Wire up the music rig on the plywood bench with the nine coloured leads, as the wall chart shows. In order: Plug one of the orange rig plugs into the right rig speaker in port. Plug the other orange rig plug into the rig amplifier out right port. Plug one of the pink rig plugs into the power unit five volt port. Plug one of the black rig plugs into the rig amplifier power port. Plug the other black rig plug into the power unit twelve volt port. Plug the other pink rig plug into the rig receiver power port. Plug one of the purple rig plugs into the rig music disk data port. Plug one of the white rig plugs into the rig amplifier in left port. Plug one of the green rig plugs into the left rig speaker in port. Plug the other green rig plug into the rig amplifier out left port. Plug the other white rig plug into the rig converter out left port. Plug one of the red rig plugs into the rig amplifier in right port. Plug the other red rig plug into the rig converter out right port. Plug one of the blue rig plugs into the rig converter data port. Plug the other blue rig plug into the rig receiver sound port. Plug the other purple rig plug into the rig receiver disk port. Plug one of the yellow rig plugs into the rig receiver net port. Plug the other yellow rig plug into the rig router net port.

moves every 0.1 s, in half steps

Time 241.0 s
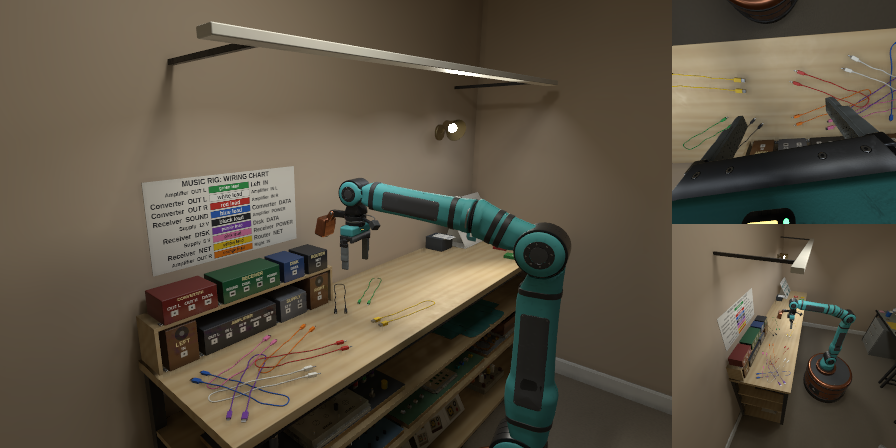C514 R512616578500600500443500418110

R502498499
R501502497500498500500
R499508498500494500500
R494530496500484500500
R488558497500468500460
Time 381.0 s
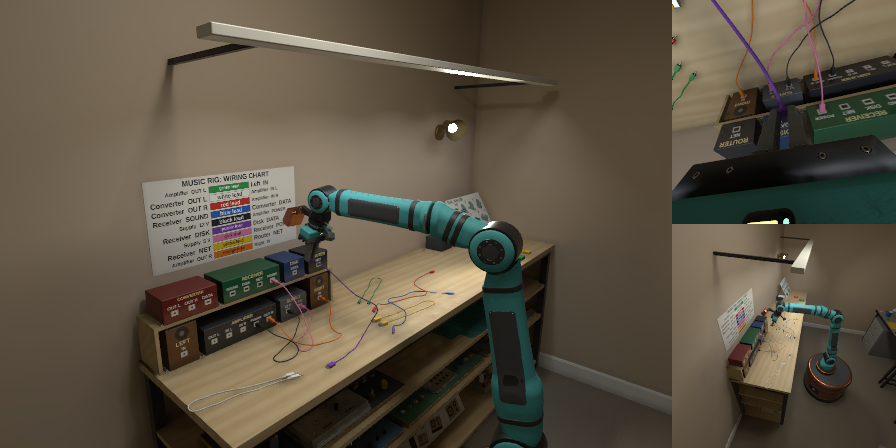C514 R472624607476595521431498428012

R462626593496500491500
R460596578
R461564562498500496500
R468534542
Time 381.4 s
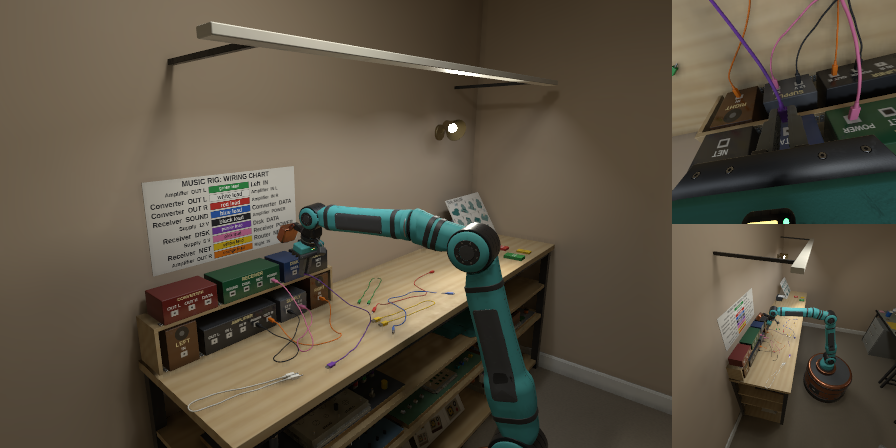C514 R466640620480596519431500428012

R476516526
R485504515
R492498508
R497498503
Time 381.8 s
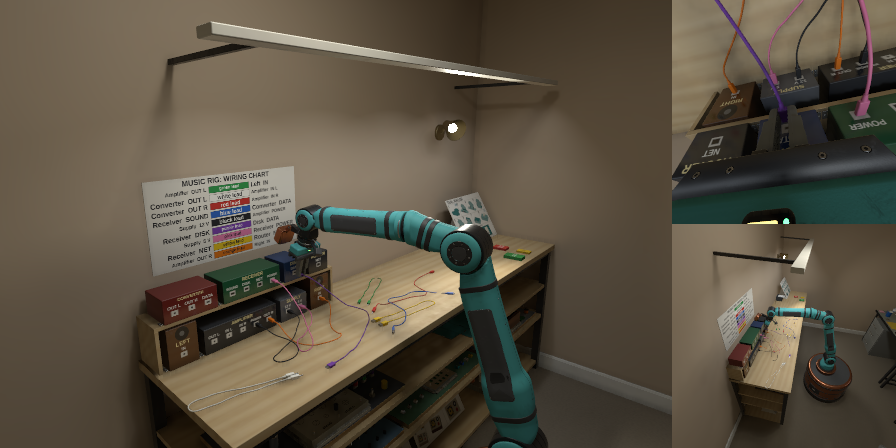C514 R463641622480596519431500428012

hold
R500498500
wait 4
R501498497
hold
hold
hold
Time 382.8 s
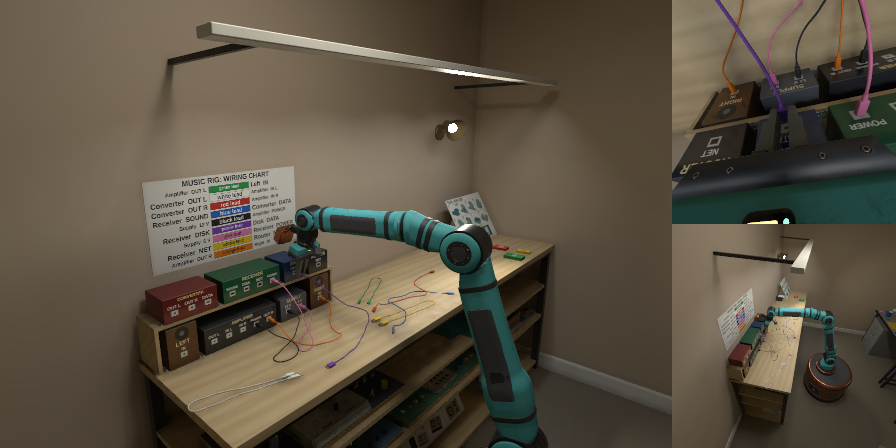C514 R463642622480596519431500428012

R498496501
R495496504
R491496508
R490498511
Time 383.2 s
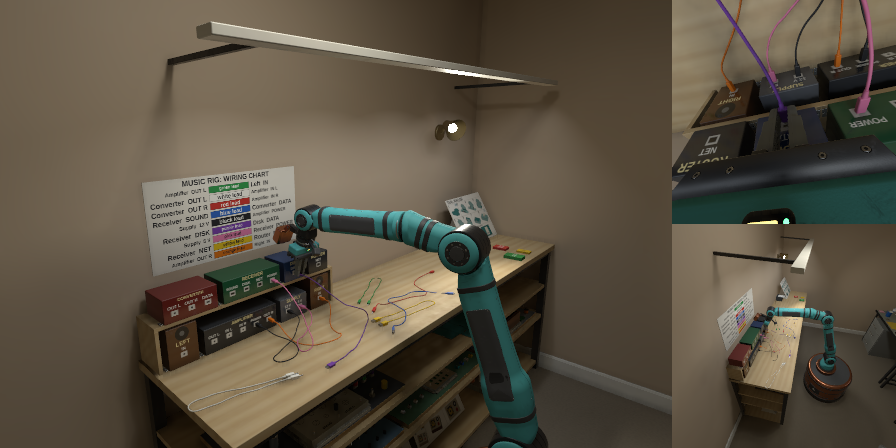C514 R461641623480596519431500428012

R488496512
R488496512
R485498515
R485498515504500505500
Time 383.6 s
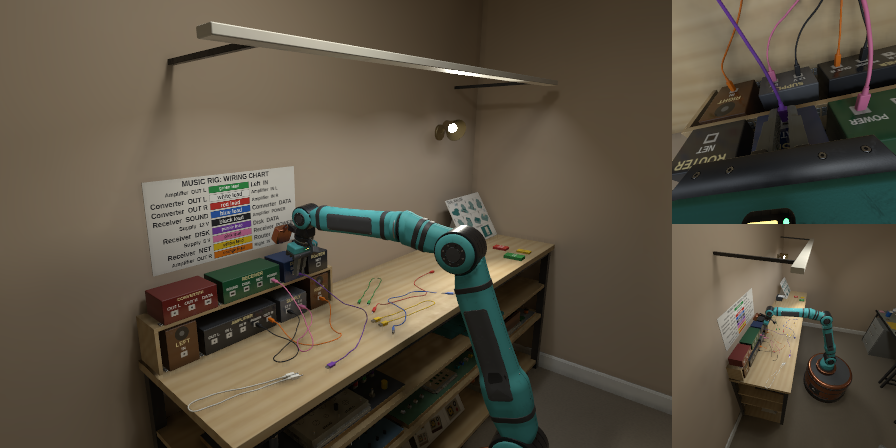C514 R461641624482597517431500428012

hold
R491502510
R496502506
R499502503
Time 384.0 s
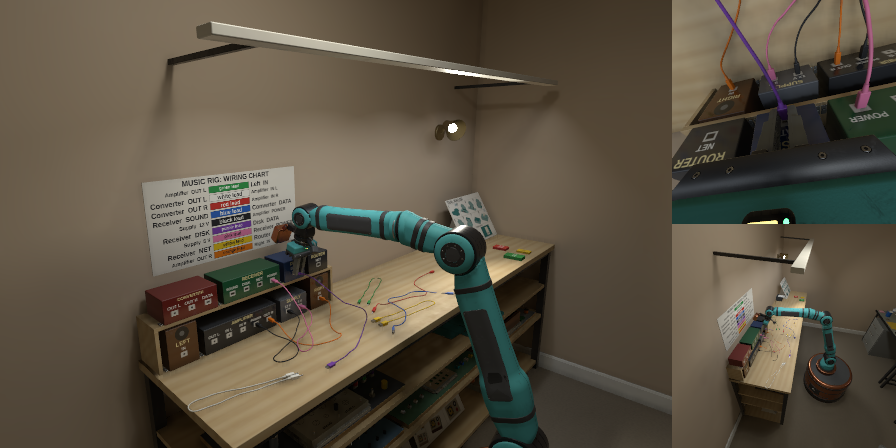C514 R460641624481596518431500428012

R500502500
hold
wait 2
R501502502
R502502499
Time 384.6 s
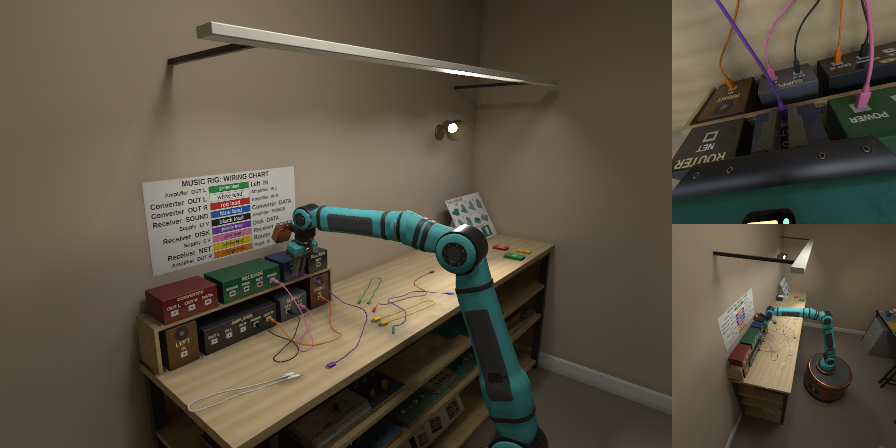C514 R460641624480596519431500428012

R506502498
R508500494
R511500491
R512496488
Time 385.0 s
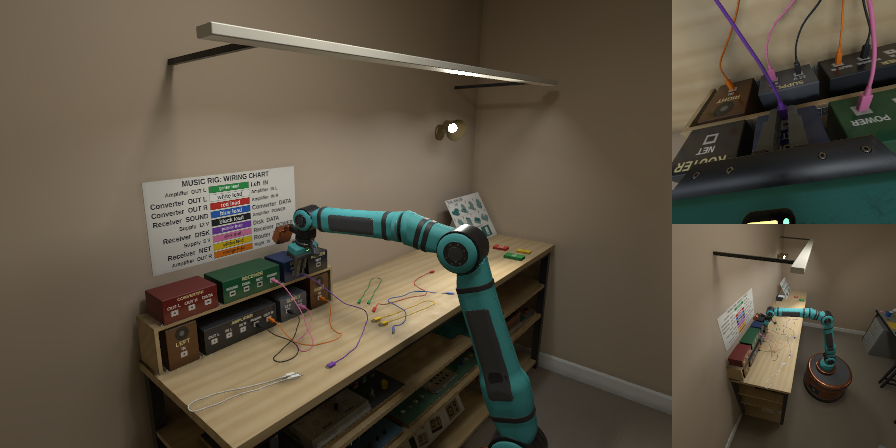C514 R461642624480596519431500428012

R510496489
R508498492
hold
hold
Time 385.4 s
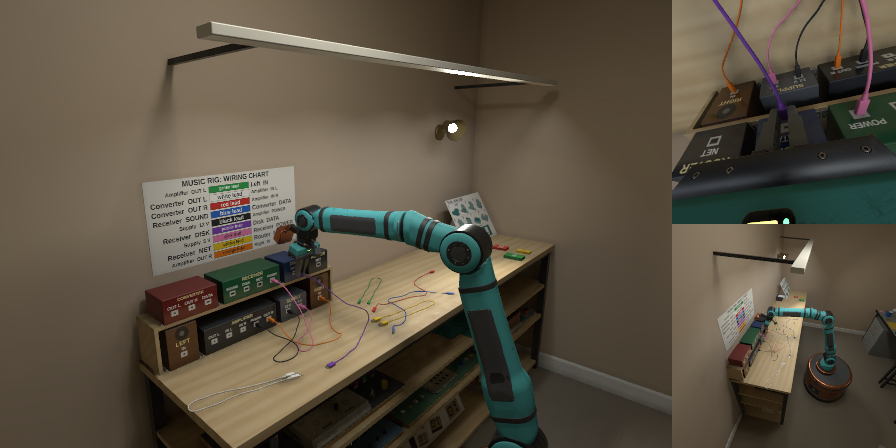C514 R462642623479596520431500428012

R504496498
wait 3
R502498499503500501500
R502498499504500505500
R502496499512500512500
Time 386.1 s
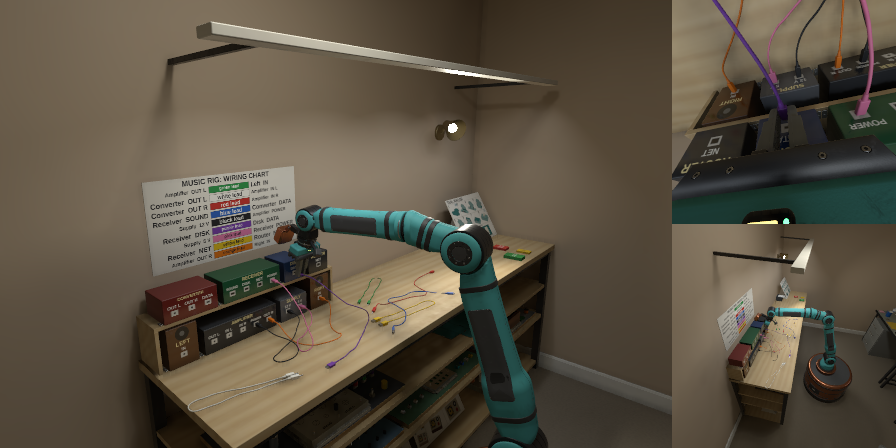C514 R463642623479596520431500428012

R500494500517500519500
R497492503519500520500
R492496508516500517500
R490498511
